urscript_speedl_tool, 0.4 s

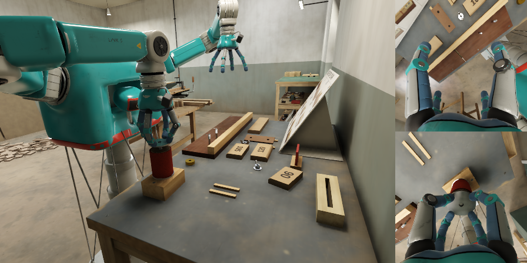R -106 174 515, -1 100 0, -95 -1 30, 41, tips 0 -26 123, 29 0 123, 0 29 124, -28 0 124. L 122 28 914, 0 100 1, -39 1 -92, 126, tips 0 73 123, 73 0 123, 0 -73 123, -73 0 123. Base. Camera 319, -2 30 95, 100 5 0

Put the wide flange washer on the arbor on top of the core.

speedl(in_tool([-0.001, 0.000, 0.024, 0.00, 0.00, 0.00]), a=5) # right
rq_move(201) # right
set_thumb([0.000, 0.000, 0.000]) # right
set_index([0.000, 0.000, 0.000]) # right
set_middle([0.000, 0.000, 0.000]) # right
set_ring([0.000, 0.000, 0.000]) # right
speedl(in_tool([0.000, 0.000, 0.000, 0.00, 0.00, 0.00]), a=5) # left
rq_move(0) # left
set_thumb([0.000, 0.000, 0.000]) # left
set_index([0.000, 0.000, 0.000]) # left
set_middle([0.000, 0.000, 0.000]) # left
set_ring([0.000, 0.000, 0.000]) # left
set_base([0.000, 0.000, 0.000])
